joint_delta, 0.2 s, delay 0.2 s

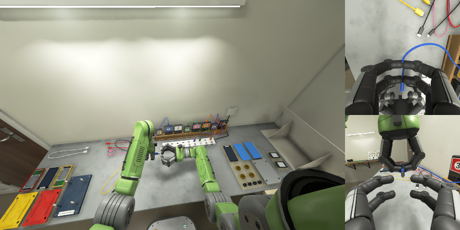R joints 7 -1 18 60 126 -112 28, 470 9 115, 8 100 -1, 99 -9 -7, 31, tips 18 -23 131, 18 23 131, -18 23 131, -18 -23 131. L joints -18 -15 71 52 127 139 -41, 478 69 125, 0 0 -100, 100 -9 0, 0, tips 18 5 129, 18 -5 129, -18 -7 130, -18 8 130. Torso joints 803. Base. Camera 114 -12 804, 71 -11 -69, -15 -99 0

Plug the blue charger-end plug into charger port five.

R465497499506483552476499i500500500m500500500r500500500 L501500500501501500500500t500479482i500533468m500534467r500466467 B500500500
